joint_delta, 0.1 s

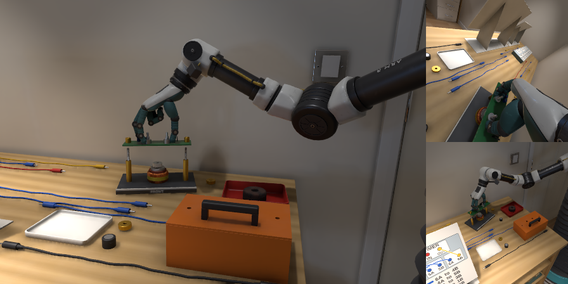R joints 43 44 73 48 -82 -17, 565 -533 956, 0 1 -100, 100 9 0, 57, tips 15 11 124, 24 82 126, 6 84 125, -10 43 56, -22 42 50. Torso joints 322. Base. Camera 454 262 1138, -4 -97 -23, -100 3 3

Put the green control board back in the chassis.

R522495466497505466485t501518498i500492499m501489498r500500500l500500500 B500500500
